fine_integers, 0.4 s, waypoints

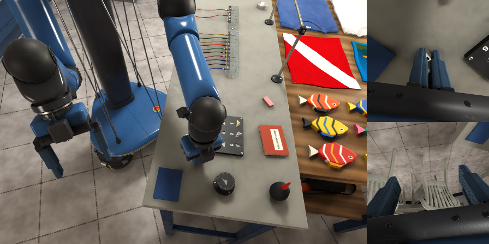R 569 -313 159, 51 -10 -85, 26 97 4, 94. L 672 -58 20, 0 0 -100, 25 97 0, 9. Camera 854 -272 623, -43 36 -83, 61 79 3
56875,-31293,15912,3490,25712,-461,9400,67244,-5812,1975,-4031,-31126,30,926

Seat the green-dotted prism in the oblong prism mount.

56877,-31290,15914,3494,25712,-447,9400,67365,-5488,5446,-5185,-30959,32,24
